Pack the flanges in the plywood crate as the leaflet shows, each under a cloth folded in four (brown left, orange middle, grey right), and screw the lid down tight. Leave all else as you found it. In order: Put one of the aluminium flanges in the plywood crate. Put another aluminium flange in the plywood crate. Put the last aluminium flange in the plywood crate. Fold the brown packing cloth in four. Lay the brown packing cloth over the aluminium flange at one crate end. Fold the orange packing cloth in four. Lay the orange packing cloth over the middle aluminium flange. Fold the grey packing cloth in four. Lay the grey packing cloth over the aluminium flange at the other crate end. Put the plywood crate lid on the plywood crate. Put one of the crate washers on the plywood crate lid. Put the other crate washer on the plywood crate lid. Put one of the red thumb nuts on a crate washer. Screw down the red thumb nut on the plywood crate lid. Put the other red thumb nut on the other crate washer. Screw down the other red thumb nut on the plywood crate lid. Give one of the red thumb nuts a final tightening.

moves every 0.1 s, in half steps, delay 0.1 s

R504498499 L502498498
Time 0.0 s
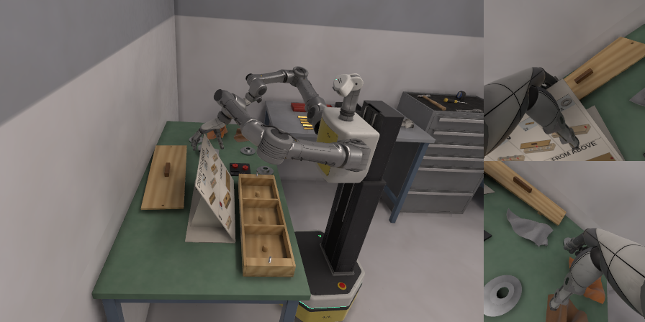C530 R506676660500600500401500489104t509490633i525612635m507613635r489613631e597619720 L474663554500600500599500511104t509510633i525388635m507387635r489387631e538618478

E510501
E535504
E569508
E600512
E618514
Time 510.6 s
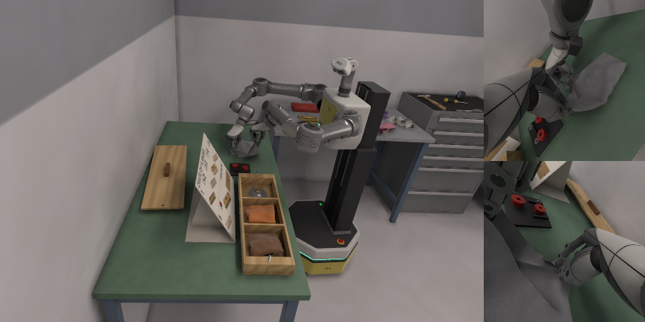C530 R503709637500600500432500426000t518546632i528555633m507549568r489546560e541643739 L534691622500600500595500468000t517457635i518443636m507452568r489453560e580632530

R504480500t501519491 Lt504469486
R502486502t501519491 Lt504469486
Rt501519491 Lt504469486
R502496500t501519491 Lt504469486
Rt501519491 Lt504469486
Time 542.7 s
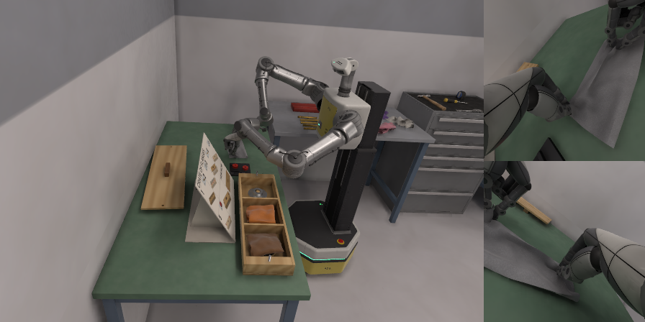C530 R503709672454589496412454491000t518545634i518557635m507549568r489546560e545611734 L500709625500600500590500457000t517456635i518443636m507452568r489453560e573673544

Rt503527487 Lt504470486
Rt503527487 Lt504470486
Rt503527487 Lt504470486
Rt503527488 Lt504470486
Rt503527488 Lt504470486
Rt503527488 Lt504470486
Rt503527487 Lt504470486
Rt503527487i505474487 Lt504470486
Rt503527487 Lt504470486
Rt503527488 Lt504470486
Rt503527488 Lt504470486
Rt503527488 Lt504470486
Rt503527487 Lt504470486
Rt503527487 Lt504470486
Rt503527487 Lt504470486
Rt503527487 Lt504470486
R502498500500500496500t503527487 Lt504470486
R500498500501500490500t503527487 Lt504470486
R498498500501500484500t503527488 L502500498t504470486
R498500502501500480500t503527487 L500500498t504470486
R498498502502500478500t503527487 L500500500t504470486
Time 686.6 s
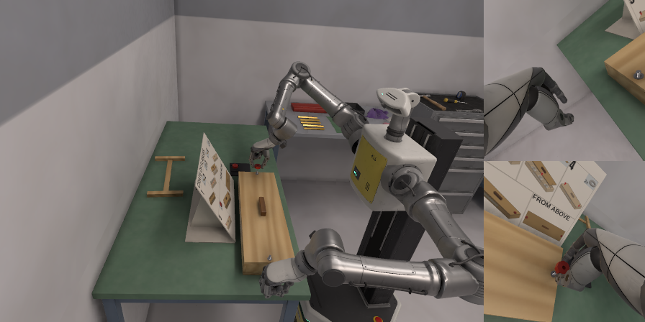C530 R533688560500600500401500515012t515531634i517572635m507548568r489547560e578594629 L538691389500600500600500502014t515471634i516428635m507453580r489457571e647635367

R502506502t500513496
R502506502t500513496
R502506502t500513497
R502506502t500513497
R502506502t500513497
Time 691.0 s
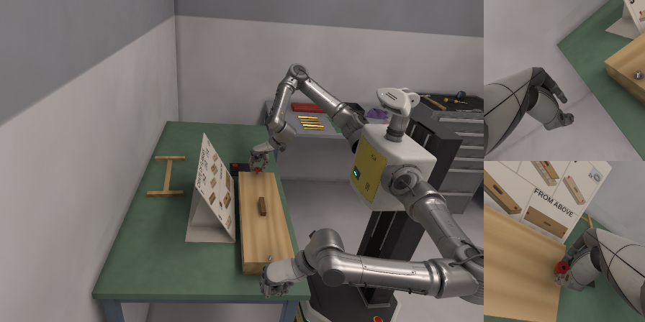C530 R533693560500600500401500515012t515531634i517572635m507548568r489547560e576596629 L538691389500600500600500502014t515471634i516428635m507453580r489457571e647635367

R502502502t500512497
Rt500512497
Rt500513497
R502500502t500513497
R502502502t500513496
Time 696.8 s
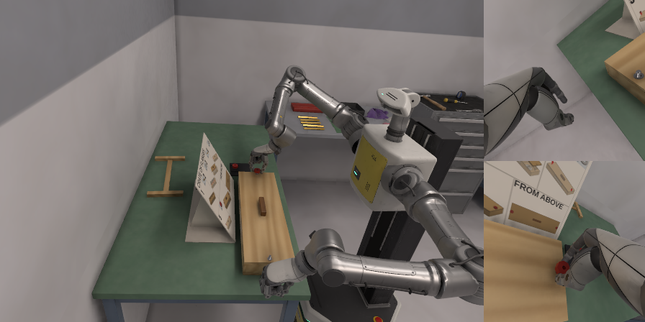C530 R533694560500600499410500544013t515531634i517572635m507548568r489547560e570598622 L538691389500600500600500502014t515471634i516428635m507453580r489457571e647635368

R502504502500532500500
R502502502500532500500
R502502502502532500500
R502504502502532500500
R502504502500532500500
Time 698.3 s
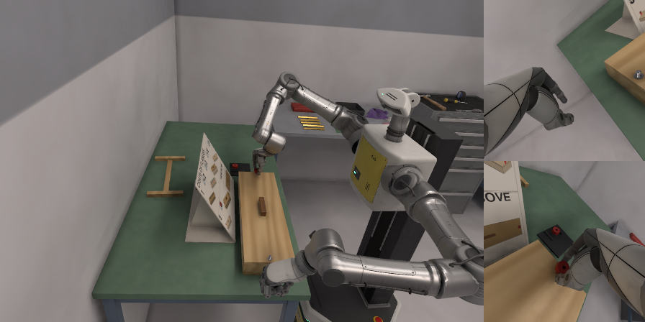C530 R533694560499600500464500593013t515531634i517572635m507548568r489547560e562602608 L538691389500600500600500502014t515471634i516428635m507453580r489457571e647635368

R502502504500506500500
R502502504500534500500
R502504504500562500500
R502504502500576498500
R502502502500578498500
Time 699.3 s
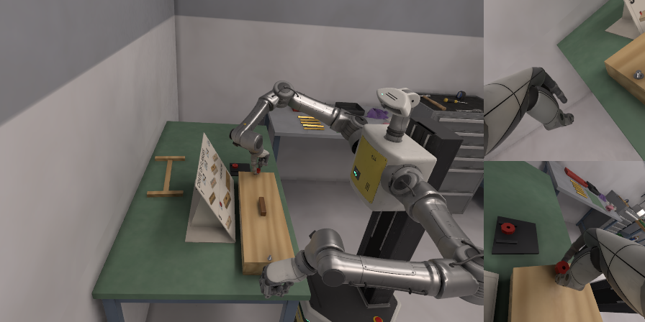C530 R533694560499600500566501575013t515531635i517572635m507548568r489547560e557614606 L538691389500600500600500502014t515471634i516428635m507453580r489457571e647635367

R502504504500576500500
R502504502498578500500
R504502504498578500500
R502502504498578500500
R502504504498578498500
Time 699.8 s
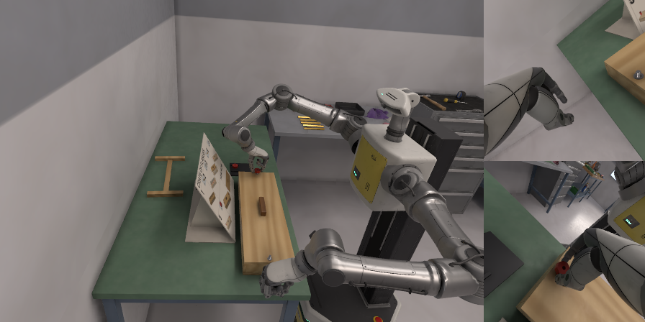C530 R533694560499600500599501514013t515530635i517572635m507548568r489547560e559619615 L538691389500600500600500502014t515471634i516428635m507453580r489457571e647635367

R502502502498576500500
R504502504498576500500
R504502504498578500500
R502502504498578500500
R502502504498578500500
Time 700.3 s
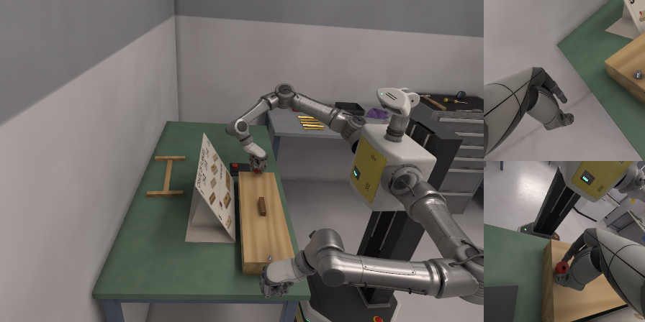C530 R533694560499600501584501446013t515531635i517572635m507548568r489547560e566621629 L538691389500600500600500502014t515471634i516428635m507453580r489457571e647635367

R504502502498578500500
R504502502498578500500
R504502504496576500500
R502504504496576500500
R502504504498578500500
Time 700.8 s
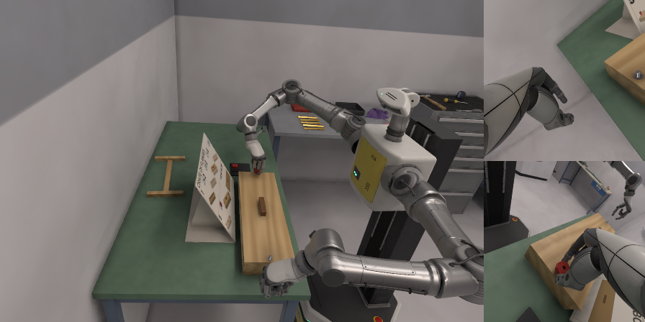C530 R533695560500600500529500404013t515531634i517572635m507548568r489547560e577619643 L538691389500600500600500502014t515471634i516428635m507453580r489457571e647635367

R504502502498578502500
R504502502498578502500
R502502502498570500500
R502502502498542500500
hold
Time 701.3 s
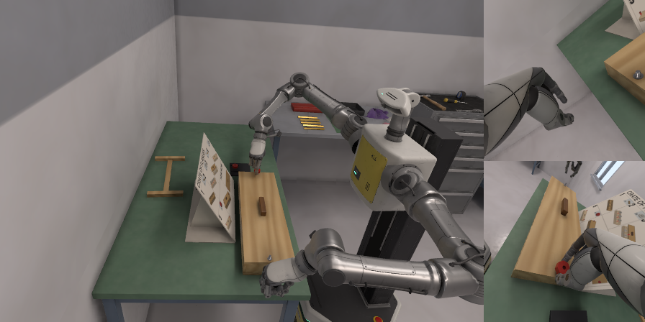C530 R533695560500600500469500405013t515531634i517572635m507548568r489547560e586611648 L538690389500600500600500502014t515471634i516428635m507453580r489457571e647635367

hold
hold
R502498502t501506499i500495499
Rt500502500i500499500
Rt500499500i500501500
hold
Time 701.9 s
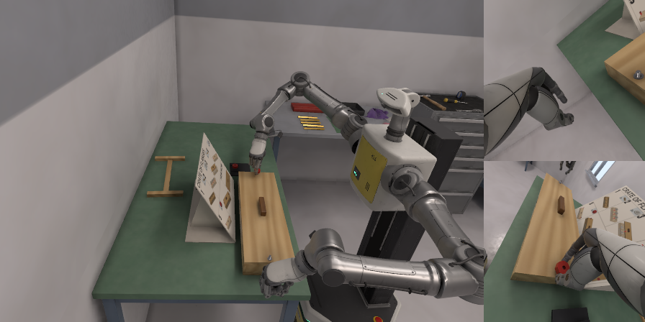C530 R533695560500600500468500405015t515530635i516574635m507548568r489547560e586610648 L538691389500600500600500502014t515471634i516428635m507453580r489457571e647635368

Rt500499500
Rt500499500i500501500
Rt499497500i500503500
Rt499496500i500505500
Rt499495500i500503500m500499503r500499503
Ri500501500m500499507r500499505
Ri500499500m500498508r500499506
Rm500499508r500499506
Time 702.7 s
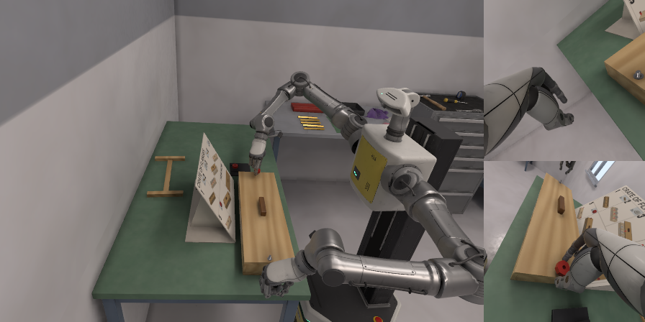C530 R533695560500600500468500405022t514524635i516578635m507547573r489546564e586610648 L538691389500600500600500502014t515471634i516428635m507453580r489457571e647635367

Rm500500505r500499505
Rm500501504r500498504
Rr500498503
hold
R502500500500494500500
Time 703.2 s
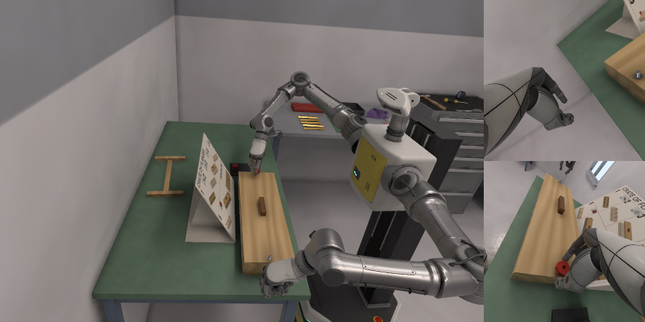C530 R533695560500600500468500405022t514524635i516578635m507547580r489543571e586610648 L538691389500600500600500502014t515471634i516428635m507453580r489457571e647635367

R502500500500472500500
R500500502500450500500
R500500502500440500500
R502500500500438500500
R502498500500438500500
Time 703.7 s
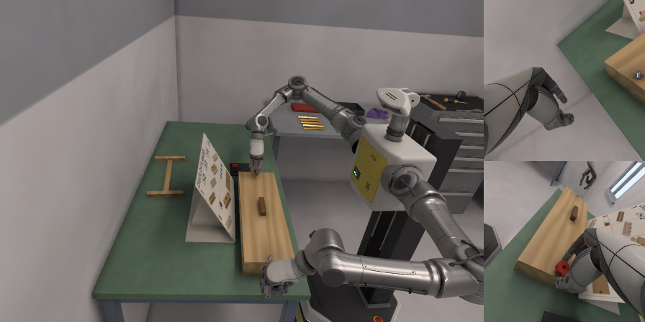C530 R533695560500600500505500400022t514524635i516578635m507547580r489543571e581618646 L538691389500600500600500502014t515471634i516428635m507453580r489457571e647635367

R502498500500438500500
R502500500500438500500
R502500500502438500500
R502500500502438500500
R502498500502438500500
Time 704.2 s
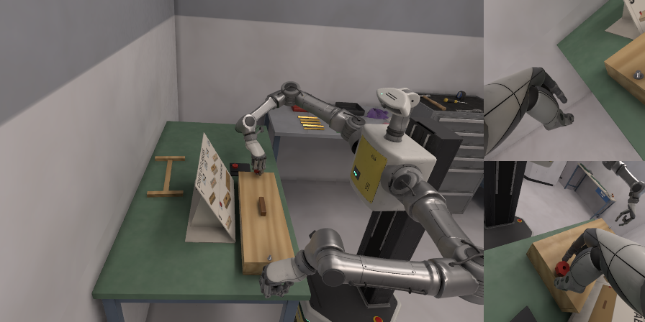C530 R533695560499600499559500419022t514524635i517578635m507547580r489543571e571623637 L538691389500600500600500502014t515471634i516428635m507453580r489457571e647635367

R502500500502438500500
R502498500504438500500
R502498500504438500500
R500498502502438500500
R500500502502438500500
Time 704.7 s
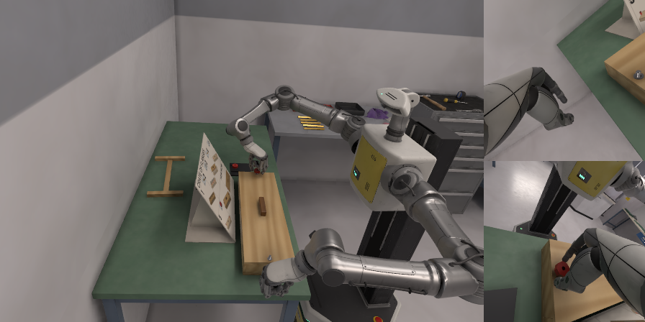C530 R533695560500600499594500465022t514524635i517578635m507547580r489543571e562625625 L538691389500600500600500502014t515471634i516428635m507453580r489457571e647635367

R502500502504438500500
R502500502504438502500
R502498502502438502500
R502498502502438502500
R500500502504438502500
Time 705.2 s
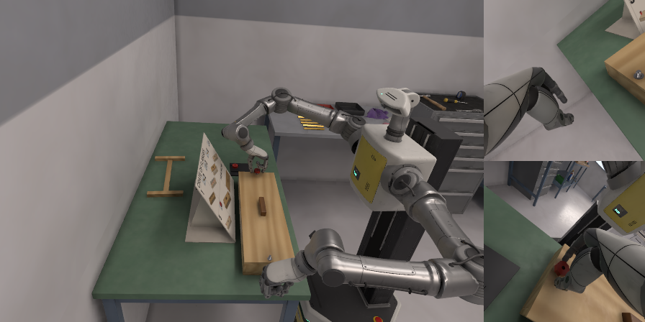C530 R533695560500600499598500522022t514524635i517578635m507547580r489543571e558623615 L538691389500600500600500502014t515471634i516428635m507453580r489457571e647635367

R500500502504438502500
R502498504502438500500
R502498504502438500500
R502498502502438502500
R502500502502438502500
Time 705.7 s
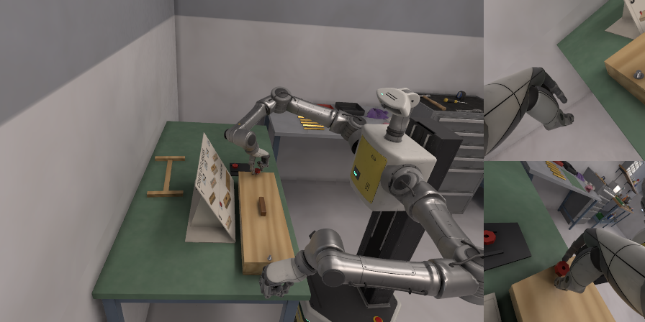C530 R533695560500600499569500572022t514524635i517578635m507547580r489543571e556620608 L538691389500600500600500502014t515471634i516428635m507453580r489457571e647635367

R502498502502438502500
R502498502502444502500
R502498502500468502500
R500498502500490500500
R500498502
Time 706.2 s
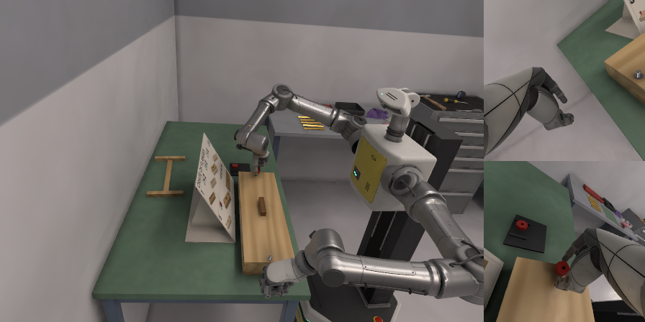C530 R533695560500600500532500595022t514524635i517578635m507547580r489543571e557617607 L538691389500600500600500502014t515471634i516428635m507453580r489457571e647635367

hold
hold
hold
hold
Rt501504500i500498500
Rt501507500i500495500
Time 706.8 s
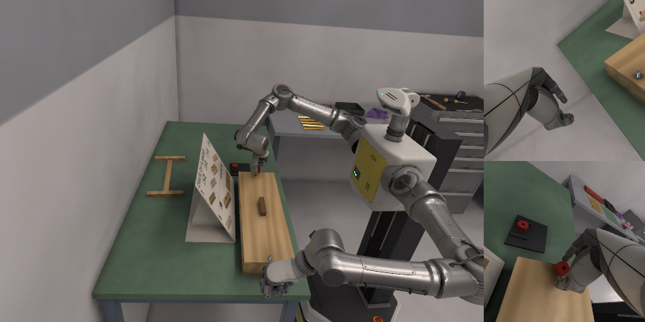C530 R533695560500600500532500595021t514524635i517577635m507547580r489543571e557617607 L538691389500600500600500502014t515471634i516428635m507453580r489457571e647635367

hold
Rt501506500i500495500
Rt500501500i500495500
Rt500500499i500497500
Rt501506498i500496499m500500499r500500499
Rt501511497i501492497m500500497r500500497
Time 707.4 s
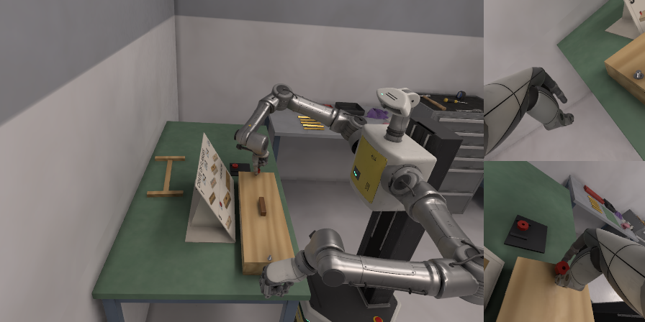C530 R533695560500600500532500595014t515529634i516572636m507547580r489543571e557616607 L538691389500600500600500502014t515471634i516428635m507453580r489457571e647635367

Rt501511498m500500496
Rt501511498i501492498r500500497
Rt501510498m500500497r500500497
Rt501510498m500500497r500500497
Rt501510498m500500497r500500497
Rt501510498m500500497r500501497
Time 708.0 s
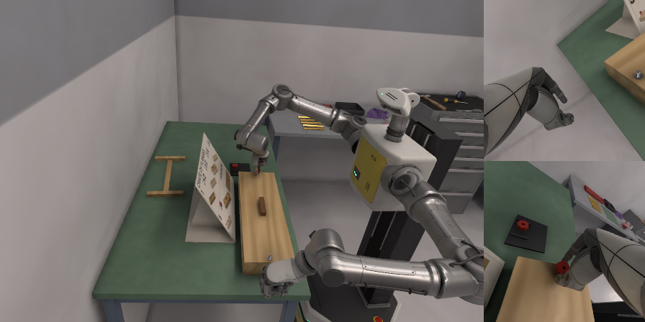C530 R533695560500600500532500595013t515530634i517572635m507547574r489543566e557617607 L538691389500600500600500502014t515471634i516428635m507453580r489457571e647635367

hold
Rt501510497m500500497r500501497
hold
Rt501510497m500500497r500501498
hold
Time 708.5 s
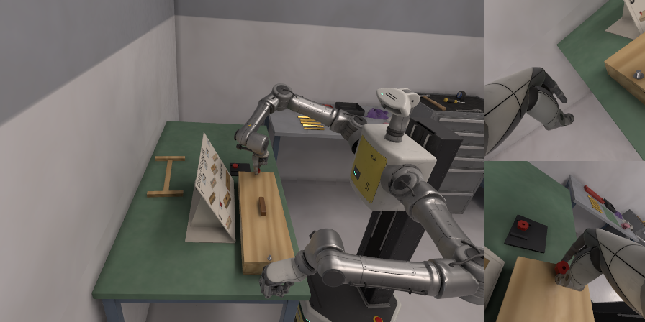C530 R533695560500600500532500595013t515530634i516572635m507547569r489545561e557617607 L538691389500600500600500502014t515471634i516428635m507453580r489457571e647635367

Rt501510498m500501498r500502499
R502498502500506500500
R502498504500528502500
R502498504500550502500
R502498502498562500500
R502500502498564500500
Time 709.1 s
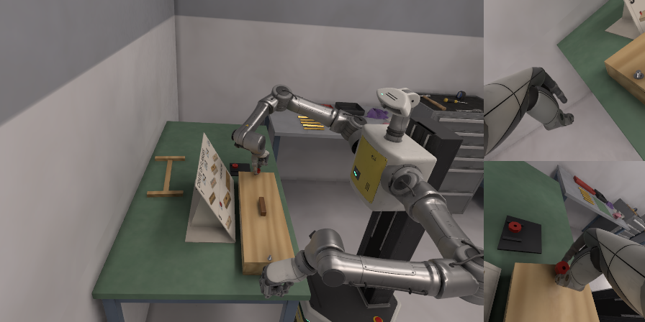C530 R533695560499600500555500584013t515530634i517571635m507548568r489547560e556620608 L538691389500600500600500502014t515471634i516428635m507453580r489457571e647635367

R502498502498564500500
R502498504500562500500
R502500504500562500500
R502500502498564500500
R502498504498564500500
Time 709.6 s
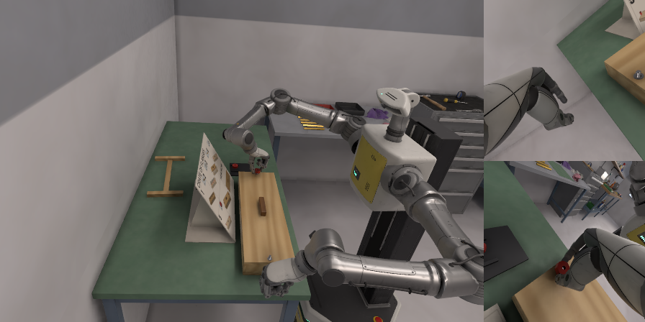C530 R533695560499600501592500539013t515530634i517572635m507548568r489547560e557625614 L538691389500600500600500502014t515471634i516428635m507453580r489457571e647635367

R502498504498564500500
R502498504498564500500
R502500502498558500500
R502500502498534500500
hold
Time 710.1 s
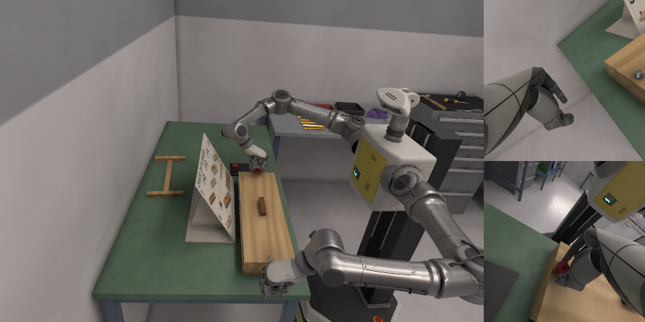C530 R533695560500600501599500485013t515531634i516572635m507548568r489547560e561627622 L538690389500600500600500502014t515471634i516428635m507453580r489457571e647635367

hold
Rt501507499i501494499e498530504
Rt500502500i500498500
Rt500499500i500501500
hold
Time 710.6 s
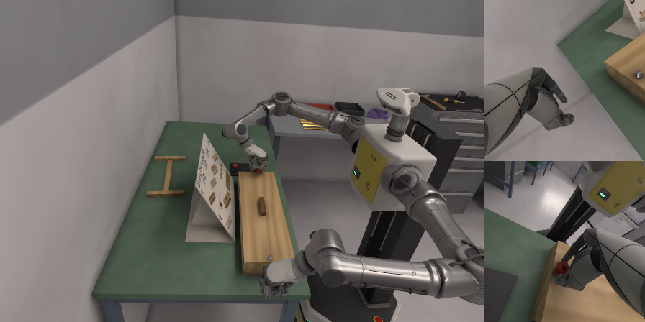C530 R533695560500600500599500484014t515530635i516573636m507548568r489547560e561631623 L538691389500600500600500502014t515471634i516428635m507453580r489457571e647635367

Rt500499500i500501500
R502498502t500499500i500501500
Rt499497500i500504500
Rt499495500i500504500m500499504r500499503
Rm500498507r500497507
Ri500501500m500498508r500497507
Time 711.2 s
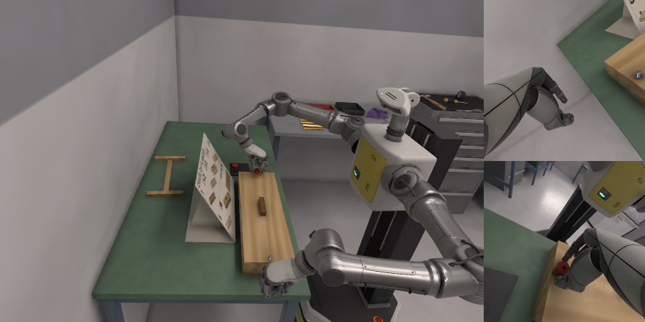C530 R533695560500600500599500484021t514525635i516577636m507547571r489545564e561631623 L538691389500600500600500502014t515471634i516428635m507453580r489457571e647635367

Rm499500507r500499507
Rm499501505r500500504
Rm500500502r500500503
Rm500500502
Rt500501500
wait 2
